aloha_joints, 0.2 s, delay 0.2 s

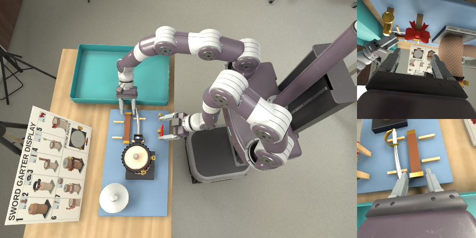R joints 14 76 3 66 -122 -58 -137, 573 -148 836, 11 72 -69, 99 -15 0, 46. L joints -41 29 32 124 29 -58 3, 420 -5 936, 79 -15 -60, 19 98 1, 80. Torso joints 734. Base. Camera 464 315 1942, -11 -33 -94, -99 16 6
[-0.719, 0.502, 0.564, 2.165, 0.503, -1.013, 0.047, 0.85, 0.238, 1.328, 0.047, 1.147, -2.131, -1.019, -2.396, 0.49, 0.734, 0.000, 0.000, 0.000]

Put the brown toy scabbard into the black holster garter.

[-0.753, 0.502, 0.602, 2.105, 0.569, -0.991, 0.040, 0.85, 0.239, 1.332, 0.046, 1.143, -2.132, -1.023, -2.397, 0.49, 0.733, 0.000, 0.000, 0.000]
